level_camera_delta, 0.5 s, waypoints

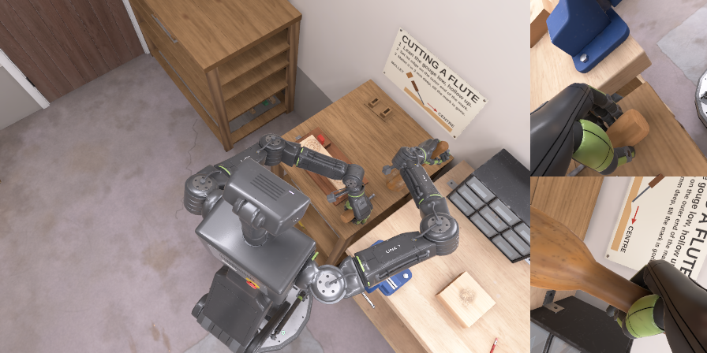R 588 1221 615, 82 53 -22, 18 13 98, 0, tips 13 47 120, 20 42 122, 3 47 123, -12 47 122, -27 47 108. L 294 1393 478, -11 98 15, -56 -19 81, 32, tips 15 -21 124, 21 -69 126, 4 -68 125, -12 -64 122, -27 -64 109. Base. Camera 2278, -2 91 42, 100 2 0

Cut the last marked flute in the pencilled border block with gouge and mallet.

R490515498498499504514t502482504i501520502m500514502r500515500l499514501 L500513501500500500485t502466489i498521493m501509497r501503499l500500500 B500500500
